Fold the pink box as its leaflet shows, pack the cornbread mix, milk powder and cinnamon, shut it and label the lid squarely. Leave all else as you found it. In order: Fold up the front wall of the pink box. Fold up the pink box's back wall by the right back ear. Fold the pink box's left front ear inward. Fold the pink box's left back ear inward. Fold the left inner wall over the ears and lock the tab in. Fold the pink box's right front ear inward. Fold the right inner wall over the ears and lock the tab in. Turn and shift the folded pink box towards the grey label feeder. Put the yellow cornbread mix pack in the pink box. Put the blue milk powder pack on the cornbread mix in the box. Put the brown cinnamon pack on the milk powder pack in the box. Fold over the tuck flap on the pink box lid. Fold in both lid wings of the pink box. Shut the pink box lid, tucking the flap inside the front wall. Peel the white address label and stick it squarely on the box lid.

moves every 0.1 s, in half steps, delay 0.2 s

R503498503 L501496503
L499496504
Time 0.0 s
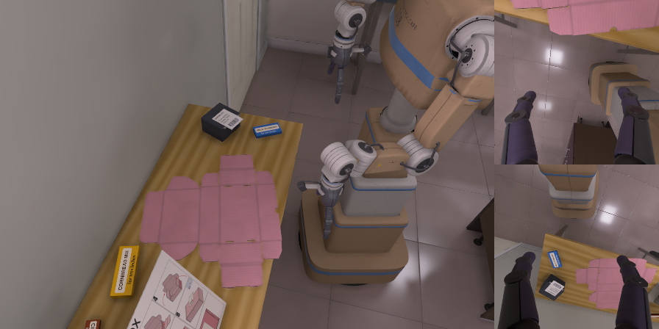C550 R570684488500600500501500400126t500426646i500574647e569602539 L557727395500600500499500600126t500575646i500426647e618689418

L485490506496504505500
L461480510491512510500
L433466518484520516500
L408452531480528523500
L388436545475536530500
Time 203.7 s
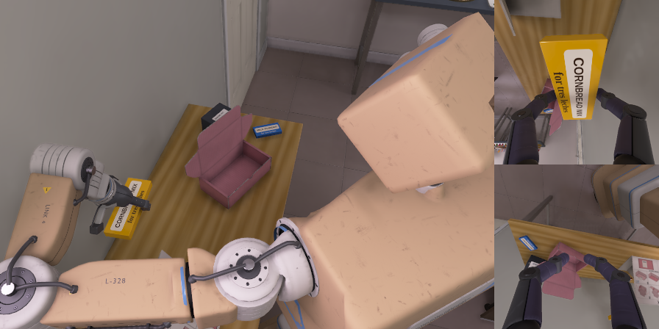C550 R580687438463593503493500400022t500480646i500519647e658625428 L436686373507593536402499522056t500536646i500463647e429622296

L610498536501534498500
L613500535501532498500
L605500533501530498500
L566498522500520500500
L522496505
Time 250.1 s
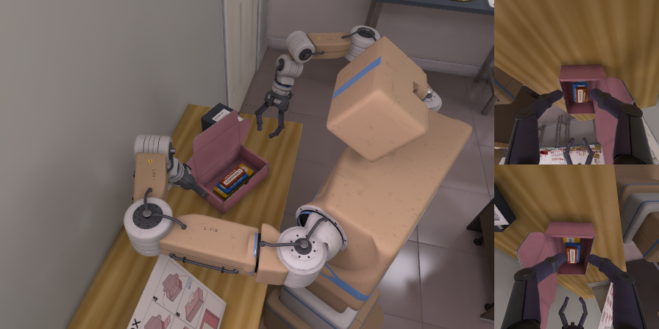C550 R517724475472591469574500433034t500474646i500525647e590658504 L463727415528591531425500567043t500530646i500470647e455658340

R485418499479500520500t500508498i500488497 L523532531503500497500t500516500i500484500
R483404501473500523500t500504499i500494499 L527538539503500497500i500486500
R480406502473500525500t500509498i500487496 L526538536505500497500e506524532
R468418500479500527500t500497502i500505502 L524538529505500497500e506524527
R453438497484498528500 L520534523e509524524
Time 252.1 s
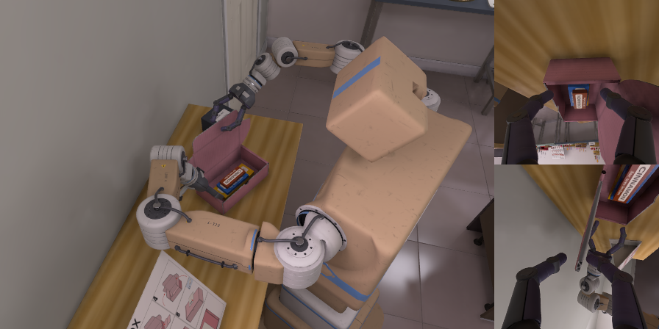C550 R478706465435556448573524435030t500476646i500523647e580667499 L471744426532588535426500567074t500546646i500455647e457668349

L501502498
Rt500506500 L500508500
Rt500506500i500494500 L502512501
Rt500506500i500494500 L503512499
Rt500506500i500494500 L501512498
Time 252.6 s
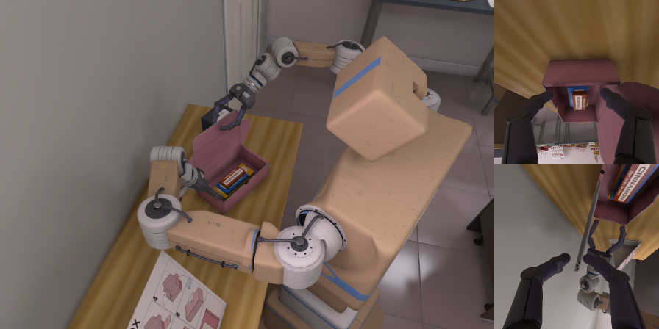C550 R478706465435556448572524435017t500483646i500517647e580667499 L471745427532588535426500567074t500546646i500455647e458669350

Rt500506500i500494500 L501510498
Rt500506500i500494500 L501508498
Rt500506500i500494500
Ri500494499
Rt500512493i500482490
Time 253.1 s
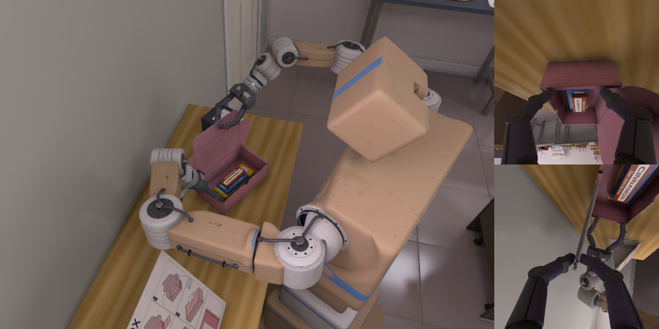C550 R478706465435556448572524435001t500492647i500510648e580667499 L471747427532588535426500567075t500545646i500454646e458670350

Rt500523485i500466477
Rt500531477i500456464
Ri500458466 Lt500502501i500502501
Rt500530479
Ri500458467
Li500502501
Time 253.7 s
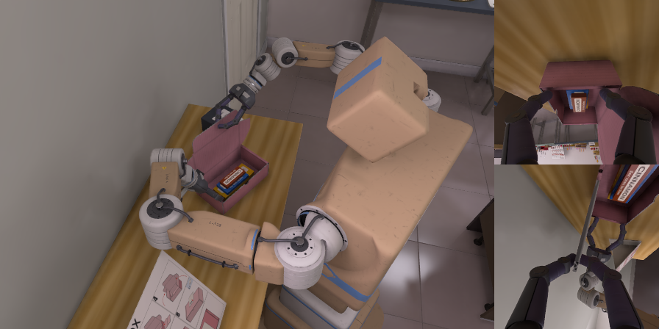C550 R478706464435556448573523435000t500494645i500507646e580667499 L471747427532588535426500567075t500545646i500454646e458670350

R504496499503502503500 Lt500502500
R511498493515502518500
R520502485529500533500
R523504482537500540500
R520508484539500542500 Lt500502500i500502501
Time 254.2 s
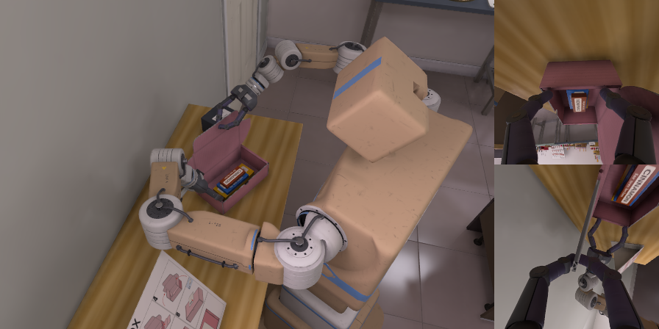C550 R480706463429553454568539438000t500494645i500507646e586670502 L471747427532588535426500567075t500546646i500454646e458670350

R517514487537500542500e545536511 Lt500502500i500502501
R515520488537500542500
R515526488537502540500
R515532488535502539500
R511538491534500537500
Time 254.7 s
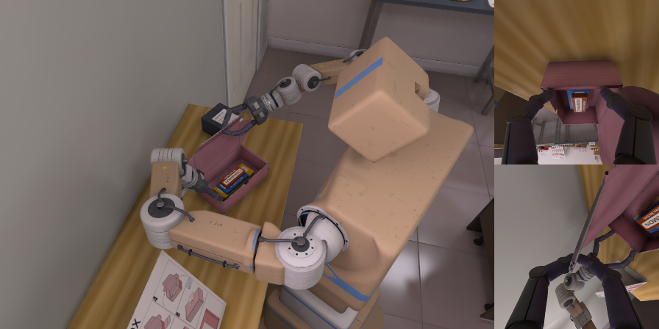C550 R484708459411534469545579459000t500493645i500507646e597681504 L471747427532588535426500567075t500546646i500455647e458670351

R509542492535500535500
R506544494535502535500
R505544497532502536500
R502542501529502533500 Lt500501500
R496538505529502528500
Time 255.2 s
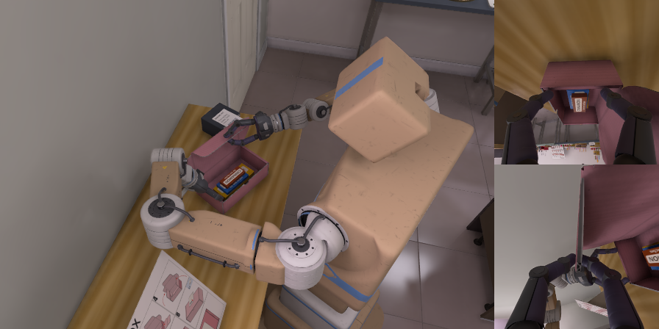C550 R486717458403511476514598486000t500494645i500506646e603697499 L471747427532588535426500567075t500546646i500455647e458670351

R496540507527500528500
R496538505523500525500
R499528504516502516500
hold
hold
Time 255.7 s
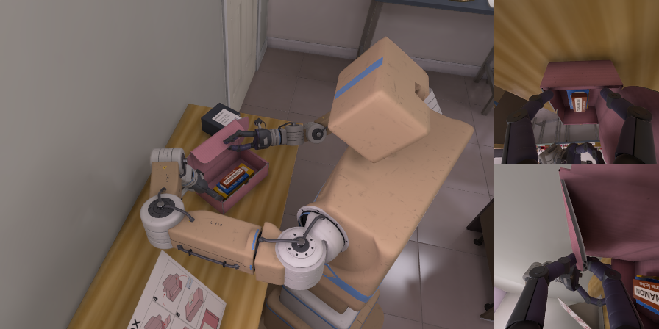C550 R484723459403492478490599508000t500494645i500507646e601707492 L471747427532588535426500567075t500546646i500455647e458670351

hold
R499518504511500510500
R493524508520500521500
R496520507516500514500
hold
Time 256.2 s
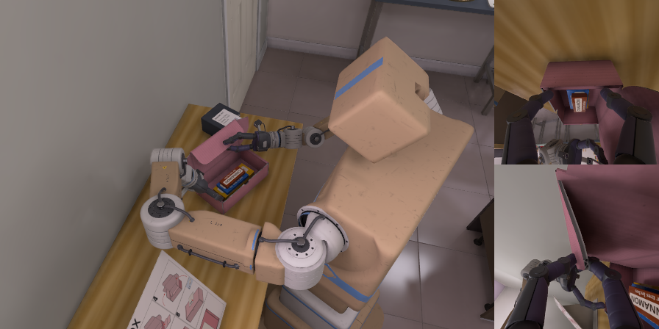C550 R483725460404485477481597516000t500494645i500507646e599710489 L471747427532588535426500567075t500546646i500455647e458670351

R502510501501500498500 Li500501500
hold
hold
R508500496491500489500t500523486i500466477 Lt500495500i500507500
R513490492485500482500t500508496i500487494 Lt500489500i500513500
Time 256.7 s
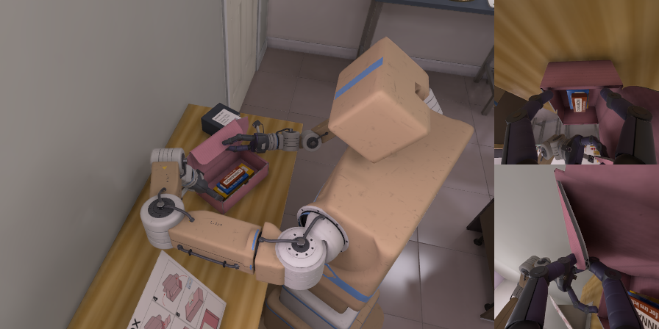C550 R483726460404483477479596519000t500494645i500507646e598711488 L471747427532588535426500567075t500546646i500454646e458670351

R516484490482498479500t500499500i500501500 Lt500488500
R516482490482498477500t500497500i500503500 Lt500488500
R516480490484500478500t500496500i500505500e513468525 Lt500488500i500512500
R515478492484500480500t500484500i500517500e510470522 Lt500488500i500512500
R517478493483500482500t500483499i500515500e512472521 Lt500488500i500512500
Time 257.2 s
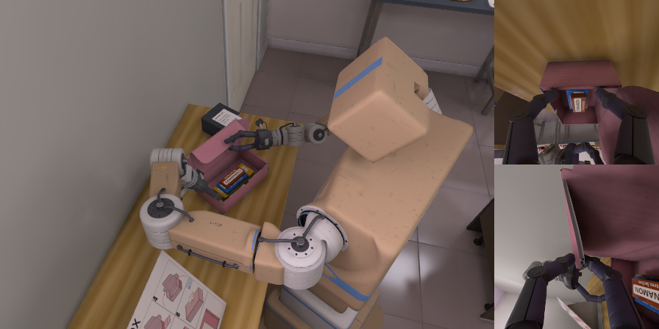C550 R486722458402497478496600504004t500489646i500509646e603705494 L470747427532588536426500567055t500536646i500464646e458670350

R522476497483500482500t500484499i500511500 Lt500499500i500501500
R529472501483498482500 Lt500486496i500519495
R534472507485498482500t500501500 Lt500474490i500536485
R537472508485500482500t500504501 Lt500465484i500546475
R539472511484502480500t500505501 L502500494t500475489i500534482
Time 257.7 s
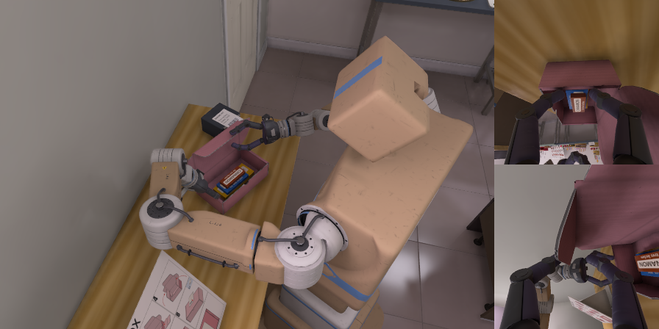C550 R493716458403510477513598488036t500470645i500523647e609696500 L470747427531588535426499567016t500517642i500485642e458670350

R539482523480504472500 L501480485t500515507i500480510
R534492526478506470500 L499470478
R516496514489504482500
L500494494
hold
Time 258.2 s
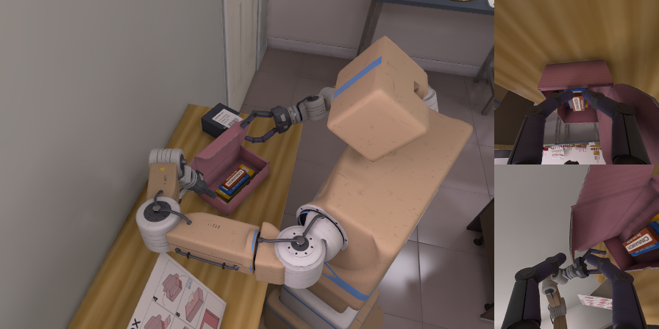C550 R501713464406527478533590472032t500475646i500524647e617685505 L470744424531588535426500567024t500522646i500481646e457668347

hold
R506496500497502497500 L502494494
R513496506493504489500 L499486491
R523500527481510468500 L483466482503496499500
R534508549469516448500 L463444471503494499500
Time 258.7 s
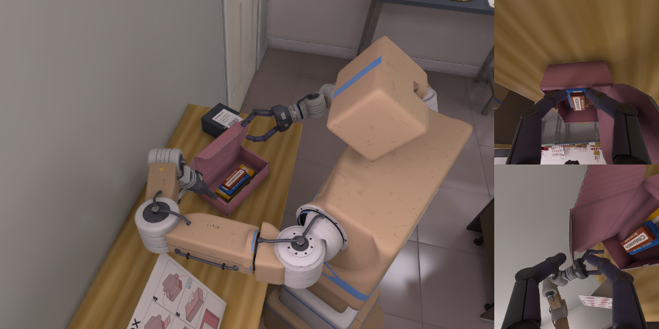C550 R502713465407530479536588469032t500475646i500524647e617683506 L470743424532588535426500567029t500523646i500478647e457668346

R541510560466520438500 L448432466503490497500
R544510565464522436500 L438428465506488496500
R543512567463522433500 L434424465506486496500
R542512564463520433500 L439430467504486495500
R544512565463522433500 L463456479503492497500
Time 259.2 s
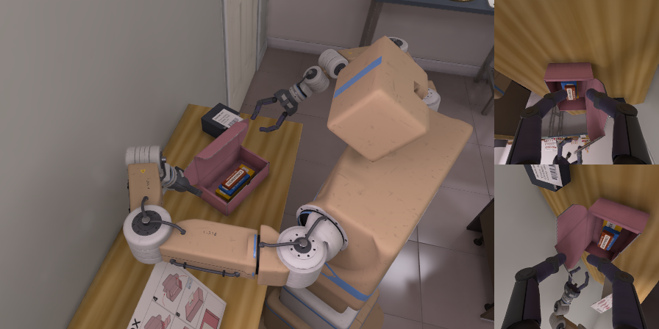C550 R513717481430568477564545438032t500475646i500524647e616667509 L455726416530586542419499559029t500523646i500478647e455659336

R541512560464520436500
R525504533477512461500
R510498509492504485500 L505498497
L505496497
hold
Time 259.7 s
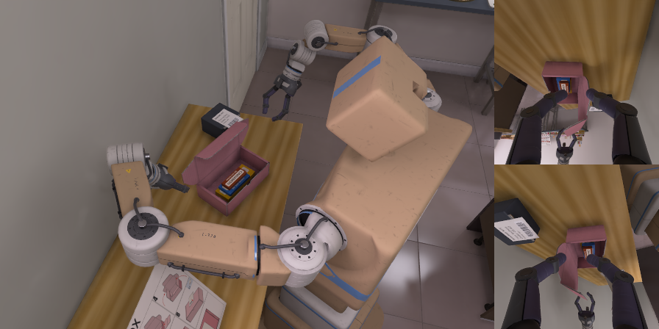C550 R521720492459585466564500423032t500475646i500524647e604659508 L450720413530585544417500556029t500523646i500478647e454657334

hold
hold
hold
R501498496
L503498497
hold
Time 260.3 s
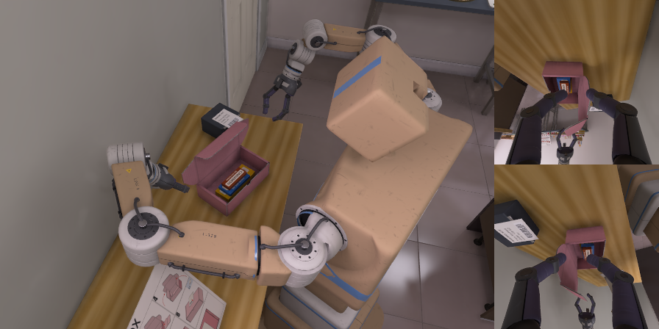C550 R521720492460585466564500423032t500475646i500524647e604659508 L450720413530585544417500556029t500523646i500478647e455656334

hold
R463496511490494511500e468498494 L491498528516494490500
R427494522483488520500 L483502558530490480500
R427500518485490518500 L491516554521492486500
R442512502489494513500 L508530539510496495500
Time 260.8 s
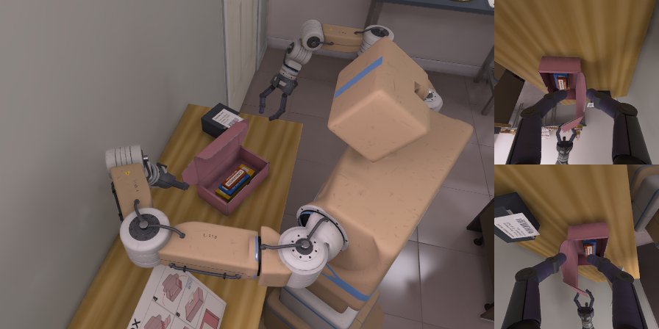C550 R514720494456579459568500426032t500475646i500524647e598659506 L448720420534578553415500553029t500523646i500478647e454660336

R465522486 L522536530
R476528477499500504500 L523534527
R479532474 L515520518
R480532477 L507506504
R489518484
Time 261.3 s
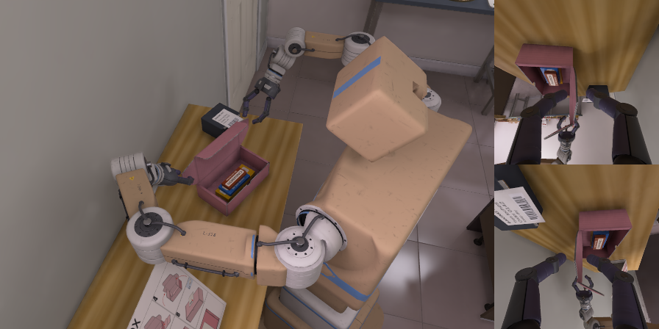C550 R502727492452574453570500428032t500475646i500524647e588664503 L451729428535574557415500552029t500523646i500478647e455667340

hold
hold
R504498499
Rt500505500i500495500 Lt500495500i500505500
hold
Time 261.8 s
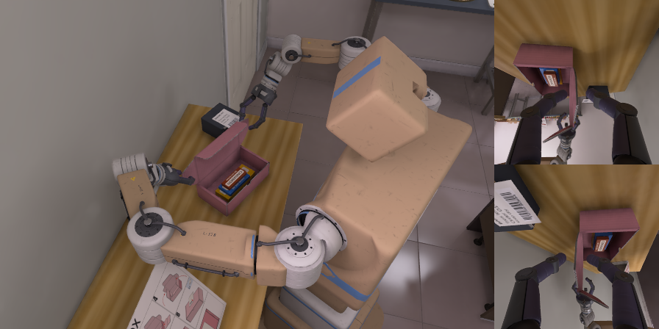C550 R500729490452574453570500428032t500475646i500524647e587666502 L451729428535574557415500552029t500523646i500478647e455667340

Rt500505500i500495500 Lt500495500i500505500
Rt500505500i500495500 Lt500495500i500505500
Rt500505500i500495500 Lt500495500i500505500
Rt500505500i500495500 Lt500495500i500505500
Rt500505500i500495500 Lt500495500i500506500
